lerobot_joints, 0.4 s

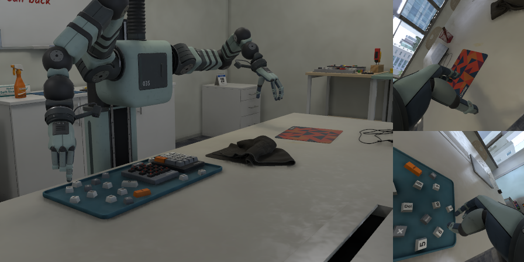R joints 130 16 -60 109 -39 12 0, 401 -552 53, 0 0 -100, 81 -59 -1, 10, tips 13 23 104, 13 55 105, 6 37 63, -9 34 56. L joints 132 97 78 132 83 3 -59, 377 378 128, 1 0 -100, -100 8 -1, 77, tips 12 6 104, 17 -82 106, 4 -85 105, -11 -85 102. Torso joints 590. Base. Camera 1171 -1070 334, -61 77 -20, 78 62 -1
{"right_j1.pos": 130.3, "right_j2.pos": 15.9, "right_j3.pos": -59.9, "right_j4.pos": 108.9, "right_j5.pos": -38.6, "right_j6.pos": 12.2, "right_j7.pos": 0.5, "right_grip.pos": 13, "right_thumb_x.pos": 12.8, "right_thumb_y.pos": 23.1, "right_thumb_z.pos": 104.3, "right_index_x.pos": 12.7, "right_index_y.pos": 55.4, "right_index_z.pos": 105.0, "right_middle_x.pos": 5.6, "right_middle_y.pos": 36.9, "right_middle_z.pos": 62.8, "right_ring_x.pos": -8.5, "right_ring_y.pos": 33.7, "right_ring_z.pos": 55.9, "left_j1.pos": 132.0, "left_j2.pos": 97.4, "left_j3.pos": 77.9, "left_j4.pos": 132.4, "left_j5.pos": 83.2, "left_j6.pos": 3.0, "left_j7.pos": -58.9, "left_grip.pos": 95, "left_thumb_x.pos": 12.3, "left_thumb_y.pos": 6.0, "left_thumb_z.pos": 104.3, "left_index_x.pos": 17.4, "left_index_y.pos": -81.8, "left_index_z.pos": 106.5, "left_middle_x.pos": 3.5, "left_middle_y.pos": -84.8, "left_middle_z.pos": 105.0, "left_ring_x.pos": -10.7, "left_ring_y.pos": -84.9, "left_ring_z.pos": 102.5, "t1.pos": 590.2, "forward.pos": 0.0, "left.pos": 0.0, "turn_left.pos": 0.0}

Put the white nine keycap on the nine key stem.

{"right_j1.pos": 131.7, "right_j2.pos": 16.3, "right_j3.pos": -61.4, "right_j4.pos": 113.0, "right_j5.pos": -40.8, "right_j6.pos": 14.1, "right_j7.pos": -4.3, "right_grip.pos": 13, "right_thumb_x.pos": 12.9, "right_thumb_y.pos": 22.9, "right_thumb_z.pos": 104.4, "right_index_x.pos": 12.6, "right_index_y.pos": 55.8, "right_index_z.pos": 105.0, "right_middle_x.pos": 5.6, "right_middle_y.pos": 36.8, "right_middle_z.pos": 62.2, "right_ring_x.pos": -8.3, "right_ring_y.pos": 33.8, "right_ring_z.pos": 55.4, "left_j1.pos": 132.1, "left_j2.pos": 97.4, "left_j3.pos": 78.0, "left_j4.pos": 132.5, "left_j5.pos": 83.3, "left_j6.pos": 3.0, "left_j7.pos": -58.9, "left_grip.pos": 95, "left_thumb_x.pos": 12.4, "left_thumb_y.pos": 6.5, "left_thumb_z.pos": 104.5, "left_index_x.pos": 17.8, "left_index_y.pos": -85.1, "left_index_z.pos": 105.3, "left_middle_x.pos": 3.7, "left_middle_y.pos": -84.8, "left_middle_z.pos": 105.1, "left_ring_x.pos": -11.3, "left_ring_y.pos": -84.5, "left_ring_z.pos": 102.3, "t1.pos": 590.2, "forward.pos": 0.0, "left.pos": 0.0, "turn_left.pos": 0.0}
